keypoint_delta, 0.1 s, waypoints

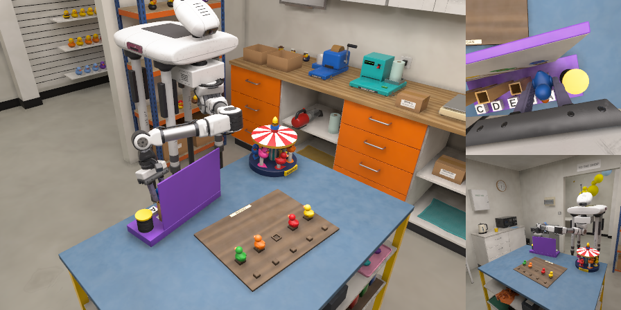R -278 840 1099, 23 96 -18, -63 0 -78, 36. Base. Camera 1846, 0 52 86, 100 0 0

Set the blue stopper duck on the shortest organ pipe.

R501509501495500495502500504 B501500500
